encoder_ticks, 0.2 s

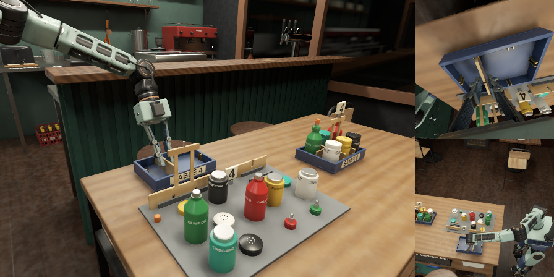R joints -67 74 -60 82 36 65 97, 518 177 58, 0 -48 -88, 100 2 -1, 20. Torso joints 437. Base. Camera 181 -465 416, 57 73 -37, 79 -61 2
1286,2892,1361,2981,2463,2787,3150,20,437,0,0,2048

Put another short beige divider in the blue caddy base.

1282,2852,1345,2993,2444,2802,3131,20,438,0,0,2048
